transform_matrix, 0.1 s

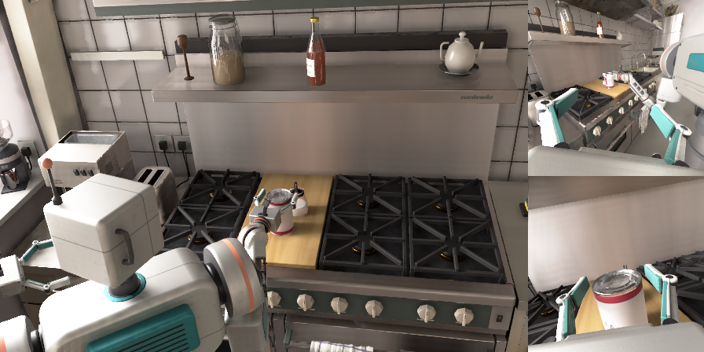R 507 -647 178, 67 -74 3, -74 -67 0, 116. L 418 122 286, 1 -100 -7, -96 1 -27, 144. Camera -968 56 1252, 78 -34 -52, -45 -89 -9
right matrix: -0.020 -0.740 0.672 0.507 0.022 -0.672 -0.740 -0.647 1.000 0.000 0.029 0.178; gripper: 0.116
left matrix: -0.266 -0.964 0.012 0.418 -0.070 0.007 -0.998 0.122 0.961 -0.266 -0.069 0.286; gripper: 0.144

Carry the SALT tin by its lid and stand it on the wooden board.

right matrix: -0.025 -0.746 0.665 0.504 0.029 -0.666 -0.746 -0.644 0.999 0.001 0.038 0.183
